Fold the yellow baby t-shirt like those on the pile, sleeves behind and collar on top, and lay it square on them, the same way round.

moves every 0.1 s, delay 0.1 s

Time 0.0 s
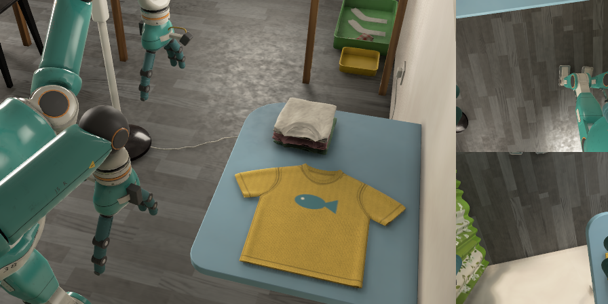C542 R452681404501600500544500590126t500425646i512574647m488574647e403637348 L457674513500600500456500410126t500575645i512426647m488426647e406640561

hold
B500501500
B502504501
B504508503
B505512505
B507516506
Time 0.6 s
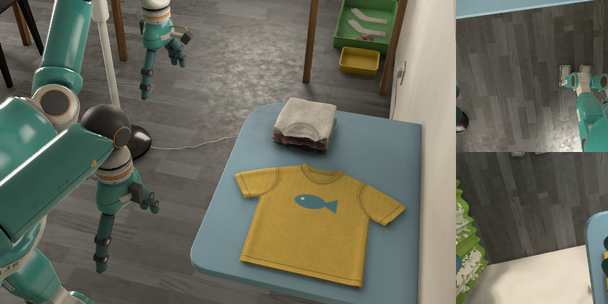C542 R454681405501600500543499590126t500425646i512574647m488574647e406637351 L459674515500600500457500410126t500575645i512426647m488426647e408640563

B508520506
B510523507
B511526509
B513529510
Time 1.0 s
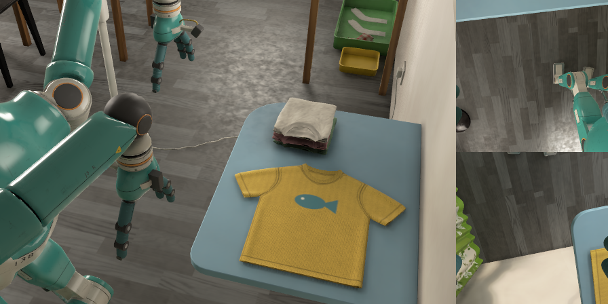C542 R462681414501600500542499591126t500425646i512574647m488574647e417637359 L465674524500600500459500409126t500575645i512426647m488426647e413640571

B513532511
B514534512
B515536512
B516537512
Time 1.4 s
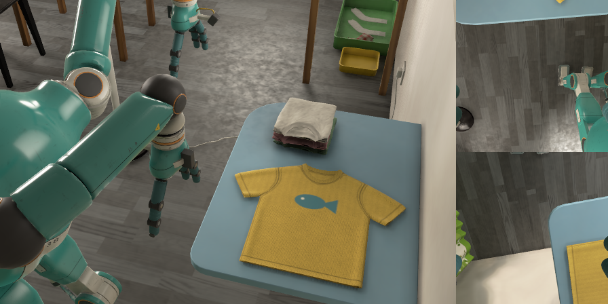C542 R473681426501600500539500592126t500425646i512574647m488574647e427637368 L472674536500600500461500408126t500575645i512426647m488426647e419640580

B516538513
B516538514
B516539513
B517539513
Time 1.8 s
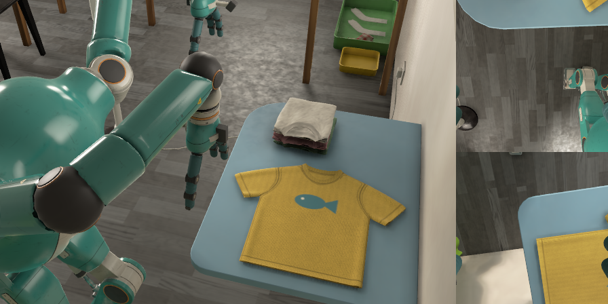C542 R489681445501600500535500594126t500425646i512574647m488574647e448637387 L484674555500600500466500406126t500575645i512426647m488426647e429640598

B516538513
B516536513
B515535512
B514533511
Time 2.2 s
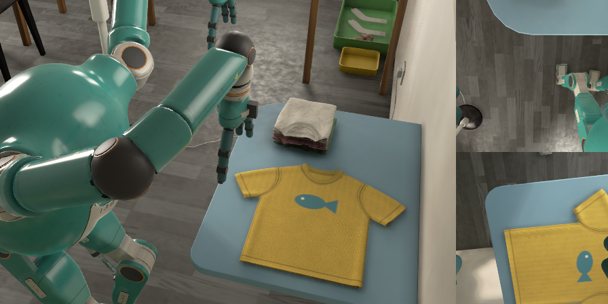C542 R501682460501600500532500595126t500425646i512574647m488574647e460637398 L492674570499600500469500405126t500575645i512426647m488426647e435640609

B513531510
B512529510
B511526509
B509522508
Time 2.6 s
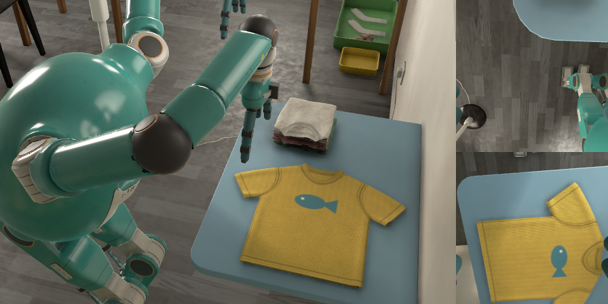C542 R512681474501600500529500596126t500425646i512574647m488574647e473637412 L499674584499600500472500404126t500575645i512426647m488426647e440640622

B508518506
B507515505
B505512504
B503508503
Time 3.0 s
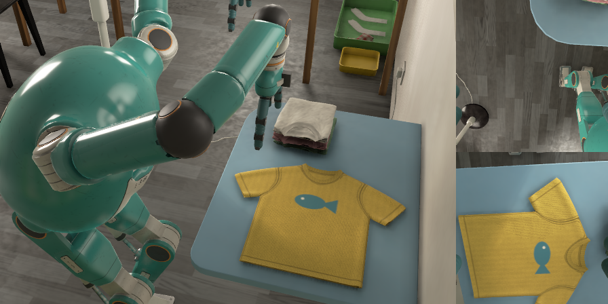C542 R518681484501600500526500596126t500425646i512574647m488574647e481637421 L503674593499600500474500403126t500575645i512426647m488426647e444640631

hold
hold
hold
hold
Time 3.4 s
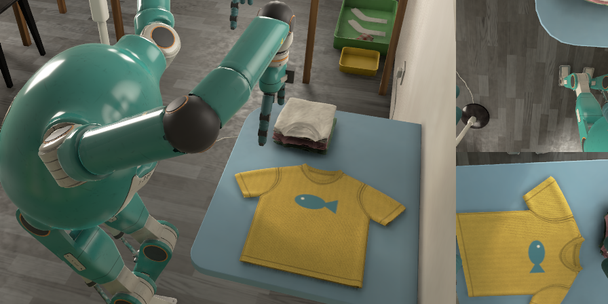C542 R519681486501600500526500597126t500425646i512574647m488574647e482637422 L504674595499600500474500403126t500575645i512426647m488426647e444640631

hold
hold
hold
R506501489500494500500t500502500i500498500m500498500
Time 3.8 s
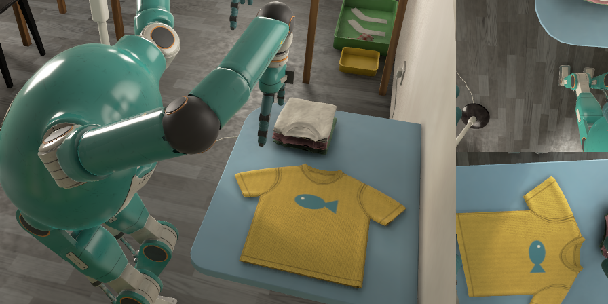C542 R519681486501600500526500597126t500425646i512574647m488574647e482637422 L504674595499600500474500403126t500575645i512426647m488426647e445640631

R512503478500488500500t500511500i500489500m500489500
R515505473500486500500t500512500i500488500m500488500
R515505474500485500500t500510499i500489499m500489499
R514505475500485500500t500507499i500490499m500490499
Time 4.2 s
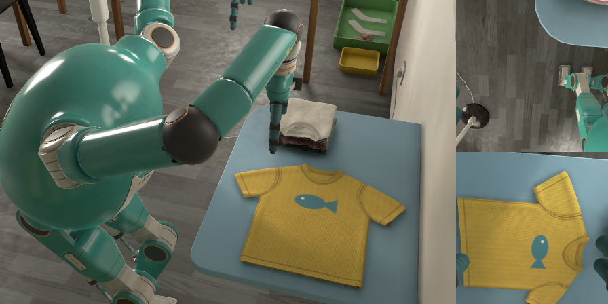C542 R524683477501600500510500600109t500436646i512562647m488562647e482642416 L504674595499600500474500403126t500575645i512426647m488426647e445640631

R514506476500486500500t500506500i500489500m500489500
R513507476500486500500t500506500i500488500m500488500
R513508476499486500500t500506500i500487500m500487500
R513508478499485500500t500508500i500488500m500488500e498506492
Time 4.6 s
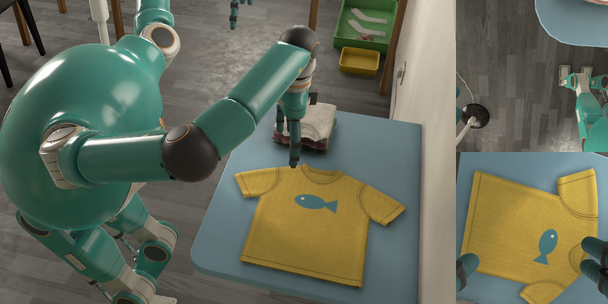C542 R530686467500600501488499599088t500444646i512549647m488549647e482646412 L504674595499600500474500403126t500575645i512426647m488426647e445640631

R512508479500485500500t500508500i500488500m500488500
R511508480500486500500t500509500i500488500m500488500
R511509480500486500500t500509500i500490500m500490500
R511510481500486500500t500509500i500495500m500495500
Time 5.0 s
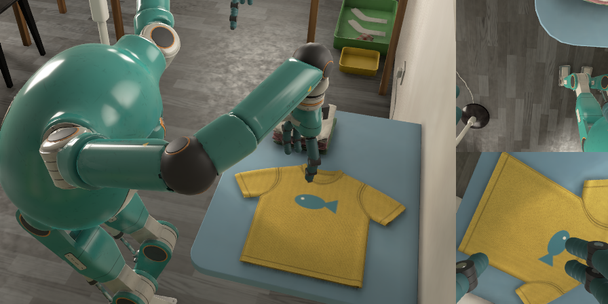C542 R536689458500600500466500594064t500453646i512535647m488535647e482650409 L504674595500600500474500403126t500575645i512426647m488426647e444640631

R511510481500486500500t500509500i500497500m500497500
R510510482500485500500t500511500i500498500m500498500
R509510483500485500500t500505499i500494499m500494499
R509511484499487499500t500502500i500499500m500499500
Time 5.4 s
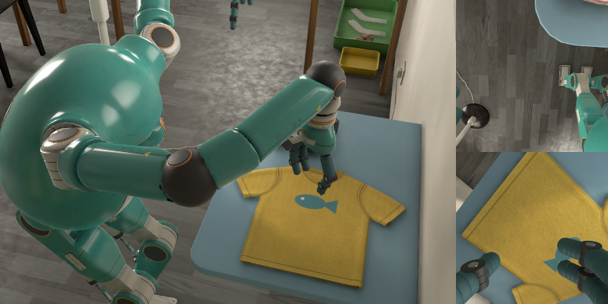C542 R540693449500600501447499585048t500465646i512531647m488531647e482654406 L504674595499600500474500403126t500575645i512426647m488426647e445640631

R509511485499488499500t500504500i500497500m500497500
R509512486500488500500t500511498i500494499m500494499
R508513486500489500500t500501500i500501500m500501500e500505497
R508515485500489500500t500499500i500503500m500503500
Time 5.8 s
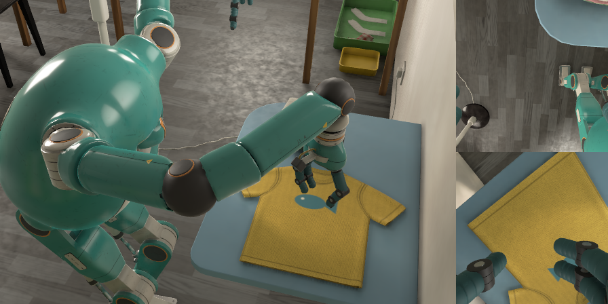C542 R544699443500600500432500573036t500472645i512525646m488525646e482657405 L504674595499600500474500403126t500575645i512426647m488426647e445640631

R508515486500488500500
R508516486500488500500
R507517487500489500500
R507518488500489500500
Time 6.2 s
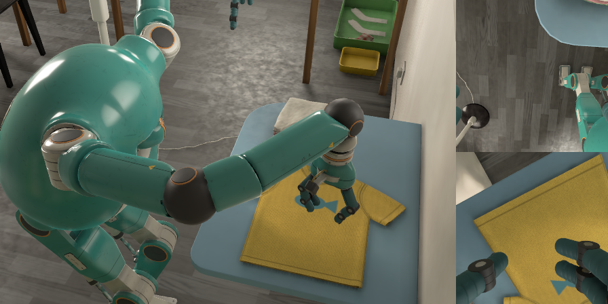C542 R548705437500600500420500560043t500469645i512529646m488529646e482661403 L504674595499600500474500403126t500575645i512426647m488426647e445640631

R506518488500489500500
R506519489500488499500
R506520489500488499500
R506520490500489500500
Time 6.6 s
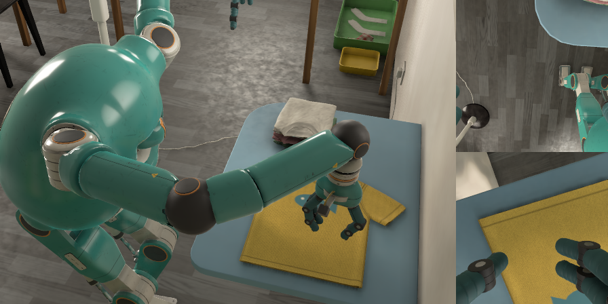C542 R550712433500600500412500548043t500469645i512529646m488529646e483664402 L504674595499600500474500403126t500575645i512426647m488426647e445640631

R506520491500489500500
R505521491500488500500e501507499
R504520492500489500500
R502512495500494500500
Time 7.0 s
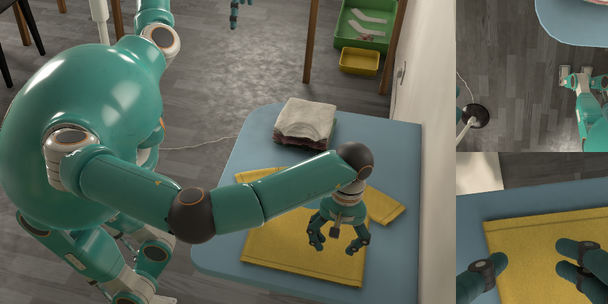C542 R553721428500600500405500532043t500469645i512529646m488529646e483669402 L504674595499600500474500403126t500575645i512426647m488426647e445640631

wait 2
R500500501
hold
L501500500
L504501500499498500500
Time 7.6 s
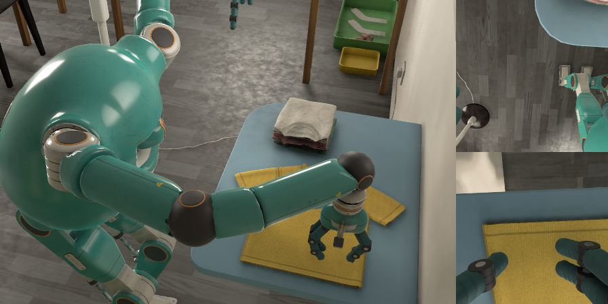C542 R553724427500600500404500527043t500469645i512529646m488529646e483670401 L504674595499600500474500403126t500575645i512426647m488426647e445640631

L508503499497496500500e508505504
L512504498495494500500e513509507
L516505497494493500500e517511507
L519507496494491501500e521512507
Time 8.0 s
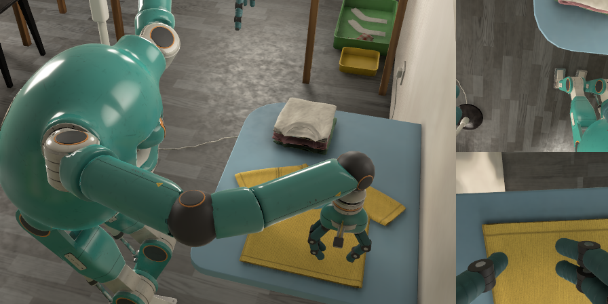C542 R553724427500600500404500527043t500469645i512529646m488529646e483670401 L508675594500600495481495402126t500575645i512426647m488426647e450643634

L523509494493489502500e525514506
L527511491492488503500e529516506
L530513488491487504500e534518504
L533513485491485505500e537519502
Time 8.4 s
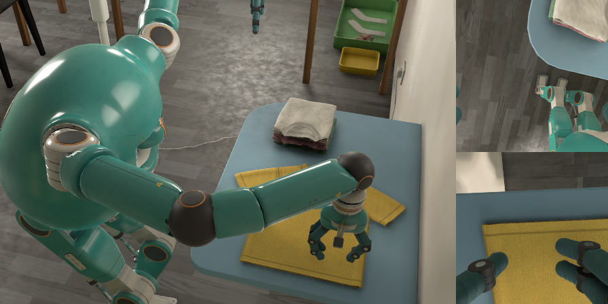C542 R553724427500600500404500527043t500469645i512529646m488529646e483670401 L518679591498599483497483401126t500575645i512426647m488426647e462650636

L535516481492484506500e541519498
L536517475494484507500e543518494
L537518470495483508500
L537519466496482509500
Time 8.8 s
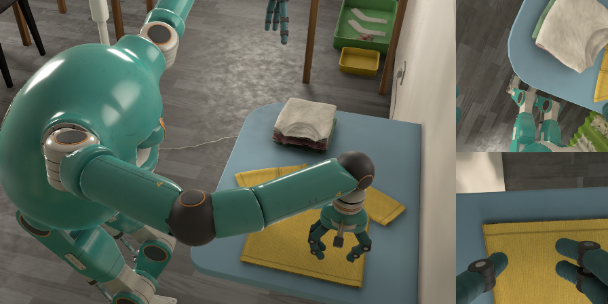C542 R553724427500600500404500527043t500469645i512529646m488529646e483670401 L532685583494596473519474405126t500575645i512426647m488426647e476656635

L536520461498482510500e546514479
L534520456500483510500e546510473
L531518451502483510500e544507468
L528520449504483510500e543507463
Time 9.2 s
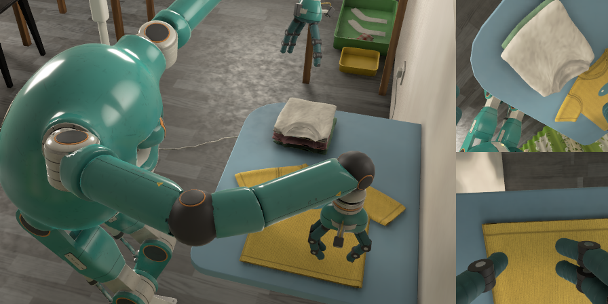C542 R553724427500600500404500527043t500469645i512529646m488529646e483670401 L549694564487594467550478416126t500575645i512426647m488426647e502663622

L525518447506483508500e538503460
L522517446508483506500e535500456
L518515447509483505500e530499455
L514514448509484503500e525495454
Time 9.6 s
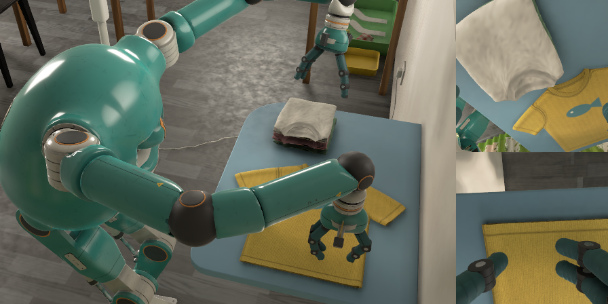C542 R553724427500600500404500527043t500469645i512529646m488529646e483670401 L559701545483594472569491429126t500575645i512426647m488426647e515664608

L511513450510485501500e520493454
L509510453510485499500e516493455
L507507456510486498500e512492455
L505507461509487497500e508492459
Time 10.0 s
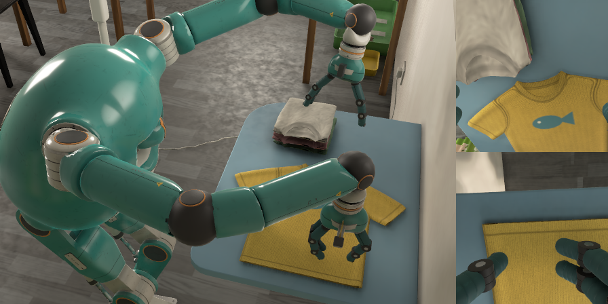C542 R553724427500600500404500527043t500469645i512529646m488529646e483670401 L565706523485597482584503446126t500575645i512426647m488426647e524661588

L504504464508488495500e505491462
R500499500 L503503469507489495500e502490466
L502503473506491495500
L502502478505492495500
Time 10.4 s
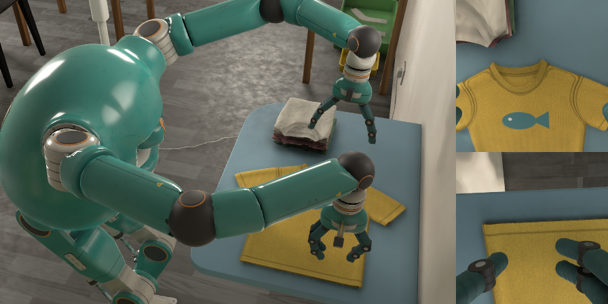C542 R553724427500600500404500527043t500469645i512529646m488529646e483670401 L567709507493600494594504465126t500575645i512426647m488426647e527657568

L501501483504494496500
L501500487503495496500
L500500492502497497500
L500500496
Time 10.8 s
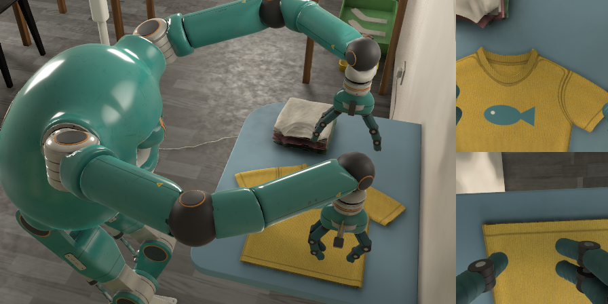C542 R553724427500600500404500527043t500469645i512529646m488529646e483670401 L568709500500600500596500473126t500575645i512426647m488426647e527656561

hold
L500500500500500500500
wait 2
L501502500t500492500i500508500m500508500
L501504499t500488500i500512500m500512500
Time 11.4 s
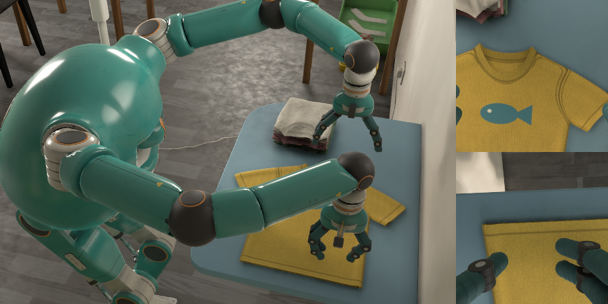C542 R553724427500600500404500527043t500469645i512529646m488529646e483670401 L568709499500600500597500474126t500575646i512426647m488426647e527656560

L501506499t500489500i500511500m500511500
L501505499t500491500i500511500m500511500
L501505499t500493500i500511500m500511500
L501505499t500494500i500511500m500511500
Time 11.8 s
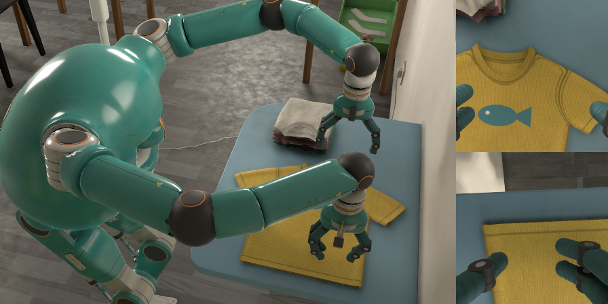C542 R553724427500600500404500527043t500469645i512529646m488529646e483670401 L568712499500600500597500474102t500561646i512442647m488442647e527657560

L502505499t500494500i500511500m500511500
L502505499t500494500i500511500m500511500
L501505499t500493500i500511500m500511500
L501505499t500492500i500511500m500511500
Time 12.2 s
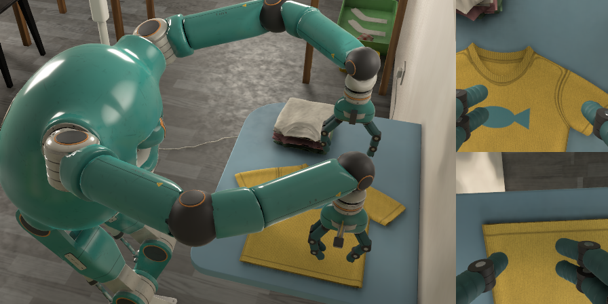C542 R553724427500600500404500527043t500469645i512529646m488529646e483670401 L569714498500600500597500474081t500553646i512455647m488455647e527659559

L501505499t500491500i500512500m500512500
L501505499t500491500i500510500m500510500
L501505499t500491500i500505500m500505500
L501505499t500491500i500503500m500503500
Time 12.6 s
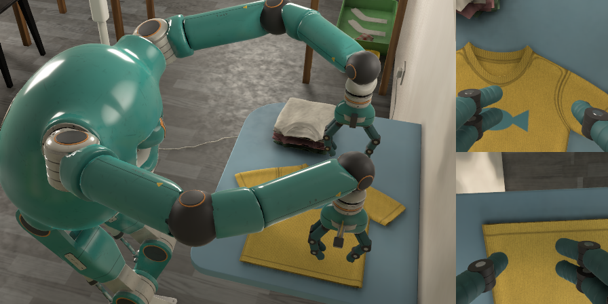C542 R553724427500600500404500527043t500469645i512529646m488529646e483670401 L570716498500600500597500474058t500543646i512468647m488468647e528660559

L501505499
L502505499t500495499i500507499m500507499
L502505499i500501500m500501500
L501505499t500495499i500503499m500503499
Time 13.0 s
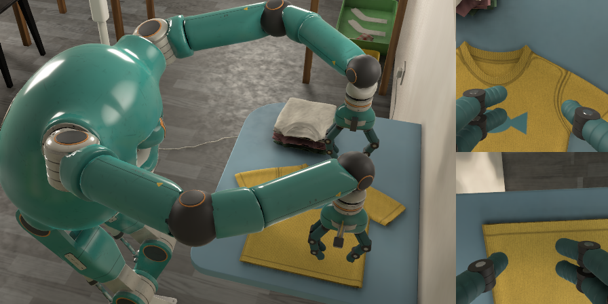C542 R553724427500600500404500527043t500469645i512529646m488529646e483670401 L570718497500600500597500474046t500535646i512472647m488472647e528661558

L501505499t500497500i500498500m500498500
L501505499
L501505500
L502505500
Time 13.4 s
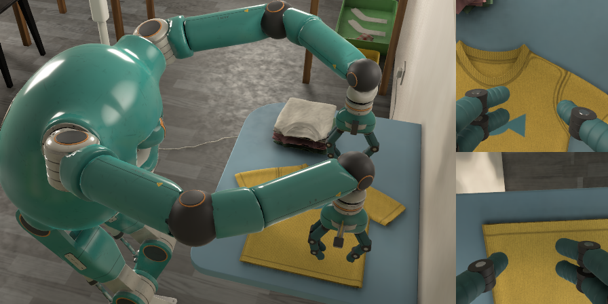C542 R553724427500600500404500527043t500469645i512529646m488529646e483670401 L571720497500600500597500474043t500532645i512471646m488471646e528662558

L502505499
L501505499
L501505499
L501505499
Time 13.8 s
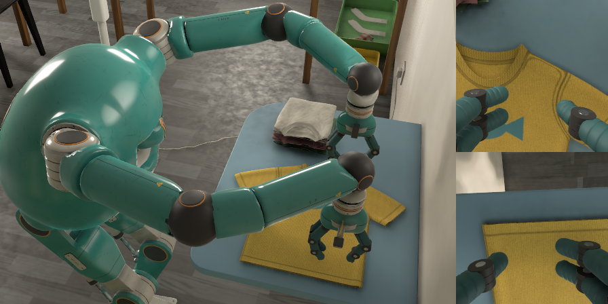C542 R553724427500600500404500527043t500469645i512529646m488529646e483670401 L571722497500600500597500474044t500531645i512470647m488470647e529663557

L501505499
L501504499
L501503499
hold
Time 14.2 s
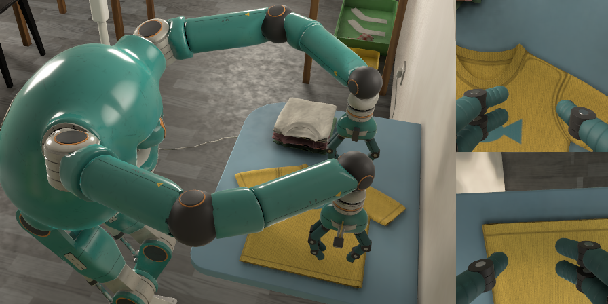C542 R553724427500600500404500527043t500469645i512529646m488529646e483670401 L572724496500600500597500474044t500531645i512470647m488470647e529664556

hold
hold
R501508501 L501507502
R502515502 L502515503e501503501
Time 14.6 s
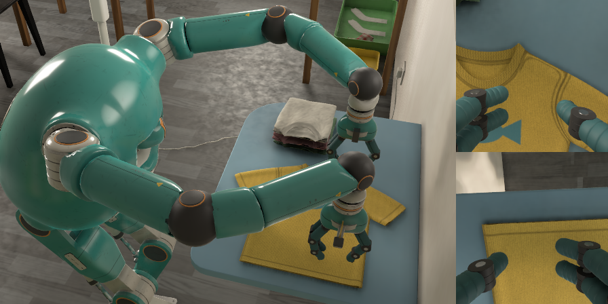C542 R554725427500600500404500527043t500469645i512529646m488529646e484671401 L572725497500600500597500474044t500531645i512470647m488470647e529665557

R502518503 L502518504
R502515502 L502514503
R501513501 L502513502
R501511501 L501511501
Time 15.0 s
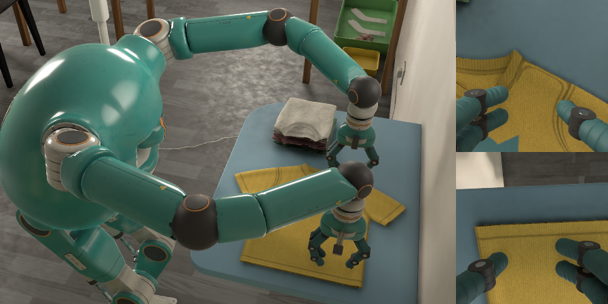C542 R554732428500600500404500527043t500469645i512529646m488529646e484674402 L573732498500600500597500474044t500531645i512470647m488470647e529667557

R500510501 L500510501
R500508500 L500508500
R500506500 L500506500
R500506500 L500506500
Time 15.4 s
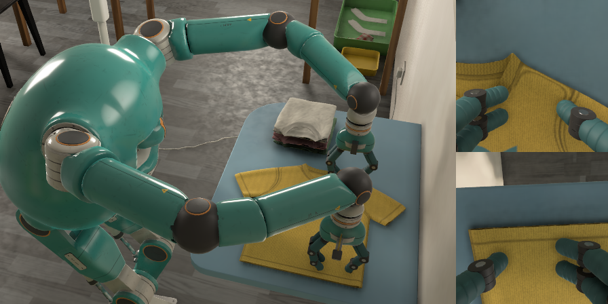C542 R554736428500600500404500527043t500469645i512529646m488529646e485676402 L573736498500600500597500474044t500531645i512470647m488470647e530669557

R500505500 L500505500
R500503500 L500503500
L500501500
R500501500
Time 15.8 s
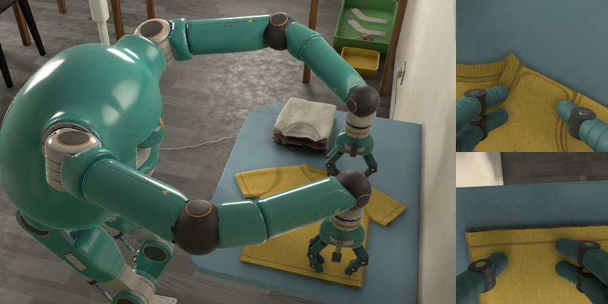C542 R554737428500600500404500527043t500469645i512529646m488529646e485677402 L573737498500600500597500474044t500531645i512470647m488470647e530670557

hold
hold
R500502500 L500502500
R500503500 L500504500
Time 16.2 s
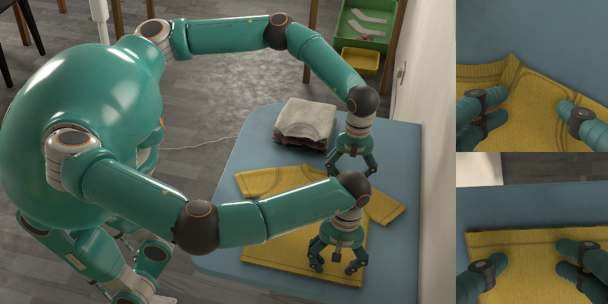C542 R554738428500600500404500527043t500469645i512529646m488529646e485677402 L573738498500600500597500474044t500531645i512470647m488470647e530670557

hold
R500501500
hold
R500500500
L500500500
R500501500 L500502500
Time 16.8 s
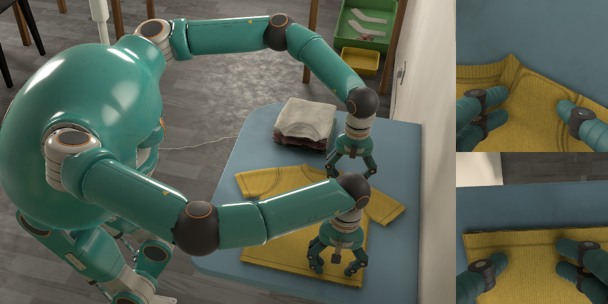C542 R554738428500600500404500527043t500469645i512529646m488529646e485677402 L573738498500600500597500474044t500531645i512470647m488470647e530670557

R500502500 L500503500
R500502500500499500500
hold
hold
